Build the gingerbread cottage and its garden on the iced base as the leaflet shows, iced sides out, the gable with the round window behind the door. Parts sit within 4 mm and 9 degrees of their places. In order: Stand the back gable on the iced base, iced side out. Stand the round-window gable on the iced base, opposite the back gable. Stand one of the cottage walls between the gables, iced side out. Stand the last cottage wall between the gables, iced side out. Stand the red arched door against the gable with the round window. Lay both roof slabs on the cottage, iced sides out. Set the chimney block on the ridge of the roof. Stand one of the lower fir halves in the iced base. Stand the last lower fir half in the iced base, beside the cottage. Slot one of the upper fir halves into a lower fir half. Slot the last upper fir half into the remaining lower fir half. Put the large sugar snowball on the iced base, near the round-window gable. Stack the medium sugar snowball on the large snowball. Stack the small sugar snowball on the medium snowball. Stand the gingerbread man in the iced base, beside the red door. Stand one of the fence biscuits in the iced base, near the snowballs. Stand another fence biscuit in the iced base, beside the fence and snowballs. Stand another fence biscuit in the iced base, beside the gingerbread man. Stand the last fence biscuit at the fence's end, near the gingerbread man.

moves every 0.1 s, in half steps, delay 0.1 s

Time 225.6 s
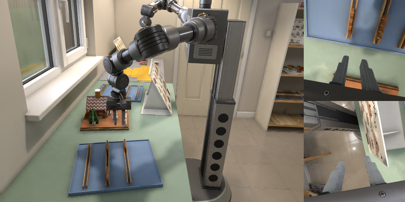C522 R516569675546584472413549504040e525487737 L467626494500600501401500487024e504523458

L492508380
L494512380500498500500
L496514380
L494516378500496500500
L492516380e504504500
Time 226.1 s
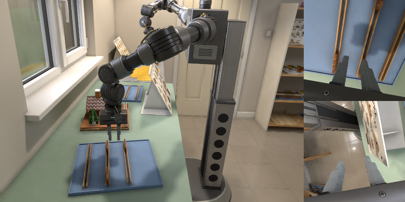C522 R516569675546584472413549504040e525487737 L466629464501600501401501485024e514524451

L494520382498496502500
L494522384
L496528404
L495528432
L499522464
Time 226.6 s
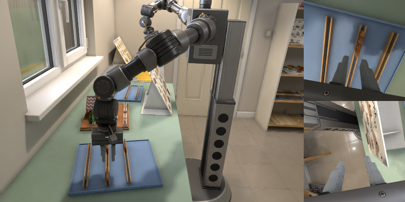C522 R516569675546584472413549504040e525487737 L464634435500600501401500483024e512528453

hold
hold
hold
hold
L498520500500498500500
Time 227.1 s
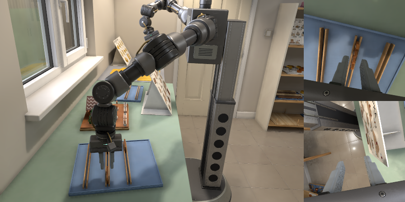C522 R516569675546584472413549504040e525487737 L464637431500600500401500483024e510531455

L498540500
L500546500
L500534500
L500518500
L500506500500500500500
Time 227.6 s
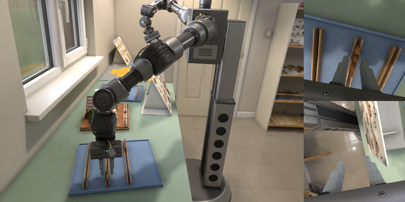C522 R516569675546584472413549504040e525487737 L464644431500600500402500482024e508537458

L500500500
L500500500500500500476
hold
hold
hold
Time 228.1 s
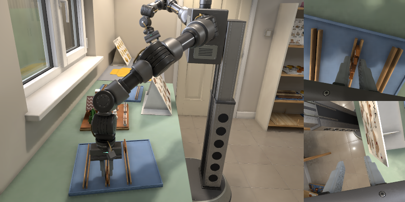C522 R516569675546584472413549504040e525487737 L464645431500600500402500482011e507538458

hold
hold
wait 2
L500474500
L500448504
L502422522
